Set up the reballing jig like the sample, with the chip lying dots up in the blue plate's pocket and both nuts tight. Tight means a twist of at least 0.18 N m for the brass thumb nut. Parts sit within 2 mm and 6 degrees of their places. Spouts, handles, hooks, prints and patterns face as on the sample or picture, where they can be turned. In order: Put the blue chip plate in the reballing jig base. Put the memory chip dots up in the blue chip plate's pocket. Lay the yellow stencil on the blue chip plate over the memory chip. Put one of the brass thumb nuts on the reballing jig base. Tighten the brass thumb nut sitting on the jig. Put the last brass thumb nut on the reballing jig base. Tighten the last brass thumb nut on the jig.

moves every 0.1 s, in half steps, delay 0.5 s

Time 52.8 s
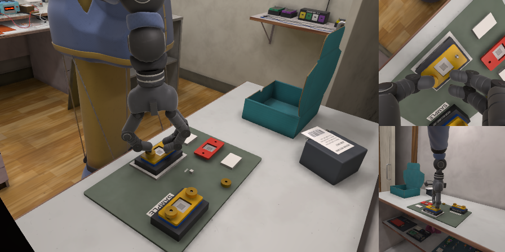C531 R492610404511599502597489520026t500475659i515523660m485523660e382484411

R467502505502468499500
R470502523502468499500
R482502534500468500500
R500504537500468500500t500496503
R515504529502470499500
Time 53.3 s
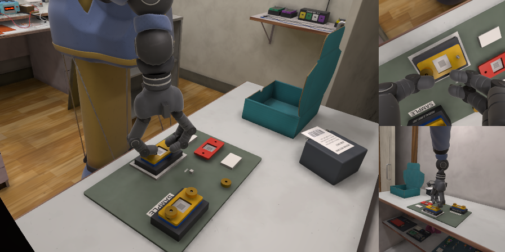C531 R492611401510599505588489547023t500477658i515523660m485523660e384482411

R520504511503470500500
R520504493503468500500
R507504481502468499500t500499502
R487504479502468499500t500499502
R471502488502468499500t500498503
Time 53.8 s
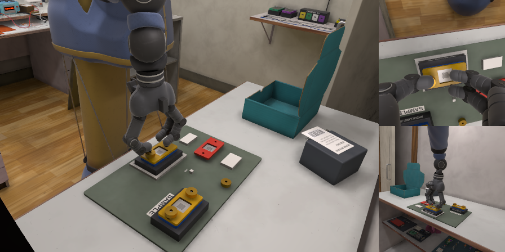C531 R489610407509599507572489568026t500474659i515523660m485523660e383480412

R464502502502468499500
R469502522502468499500t500496503
R478502532500472500500t500495503
R487504525501482502500
hold
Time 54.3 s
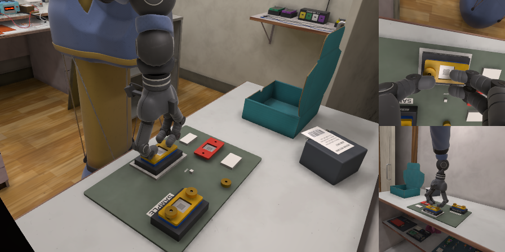C531 R490611404505599510547489588023t500477658i515523660m485523660e388476412

R497504505
Re500504497
hold
Rt500499502
R498504507
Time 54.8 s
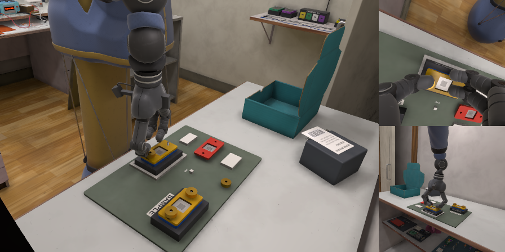C531 R485611408503599510528489595026t500474659i515523660m485523660e386474414

R506504513503494500500
R516504518503486500500
R522504507502484499500
R522504492502482499500t500500501
R506504479503482500500
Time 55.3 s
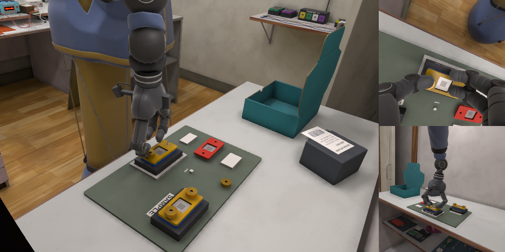C531 R485611408503599510528489595026t500474659i515523660m485523660e387473414

R489502475503482500500
R474500485502484499500
R466500500502484499500t500496503
R469500519500482500500t500495503
R481502530500482500500
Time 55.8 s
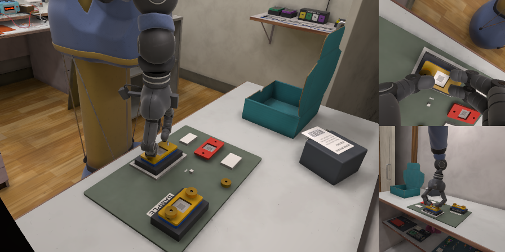C531 R489611408502599511516489598024t500477658i515523660m485523660e393471413

R499502530501482502500
R515504524501484502500
R524504506503484500500
R521504490503482500500t500499502
R505502478502482499500t500499502
